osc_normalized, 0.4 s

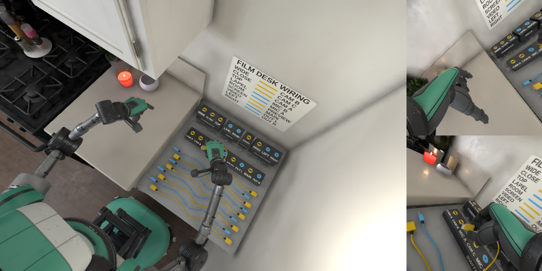R 645 -158 109, 23 29 -93, 76 55 35, 6, tips 17 32 124, 17 61 126, 6 45 63, -10 43 56, -22 42 51. L 567 126 226, 0 0 -100, -100 0 0, 72, tips 15 12 123, 15 -106 124, 6 -43 75, -10 -40 66, -21 -39 60. Base. Camera 351 -238 1028, 34 13 -93, 55 -83 8

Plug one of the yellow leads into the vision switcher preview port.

[0.085, -0.260, 0.052, -0.256, -0.277, 0.262, 1.00, 0.000, 0.000, 0.000, 0.000, 0.000, 0.000, 0.000, 0.000, 0.000, 0.000, 0.000, 0.000, 0.000, 0.000, 0.000, 0.000, 0.000, 0.000, 0.000, 0.000, 0.000, -0.49, 0.000, 0.000, 0.000, 0.000, 0.000, 0.000, 0.000, 0.000, 0.000, 0.000, 0.000, 0.000, 0.000, 0.000, 0.000, 0.000, 0.000, 0.000]
